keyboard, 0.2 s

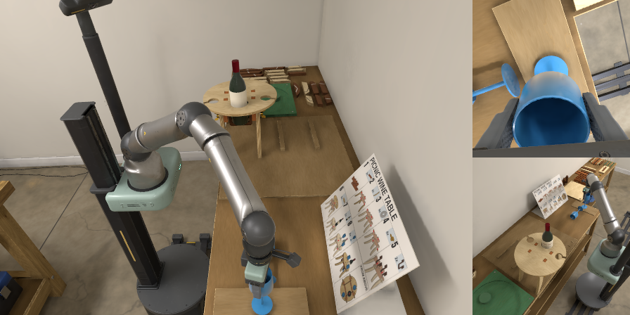R 5 784 447, 0 100 0, -30 0 -95, 67. Base. Camera 929, -5 62 78, 100 8 0

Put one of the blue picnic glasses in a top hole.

> r20 w1 x3
